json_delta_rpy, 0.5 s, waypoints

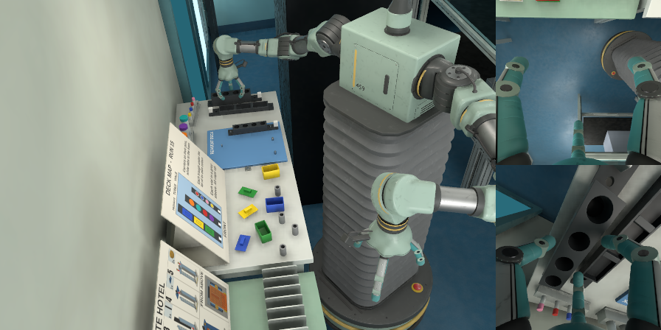R 159 -751 53, 0 0 -100, 52 85 0, 73, tips 0 -45 146, 39 22 147, -38 22 146. L 455 381 270, 0 0 -100, 0 -100 0, 142, tips 0 82 147, 71 -41 147, -71 -41 147. Base. Camera 962 723 1136, -36 -64 -67, -81 57 -11

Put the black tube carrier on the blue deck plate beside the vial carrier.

{"right": {"position": {"x": -0.2, "y": 0.1, "z": -13.0}, "rotation": {"roll": -0.1, "pitch": 0.0, "yaw": 0.0}, "thumb": {"thumb_x": 0.0, "thumb_y": -0.3, "thumb_z": 0.1}, "index": {"index_x": -0.4, "index_y": 0.1, "index_z": 0.0}, "middle": {"middle_x": 0.1, "middle_y": 0.2, "middle_z": 0.2}}, "left": {"rotation": {"roll": -0.1, "pitch": 0.0, "yaw": 0.0}}, "base": {"forward": -0.1, "left": 0.2, "turn_left": 0.0}}
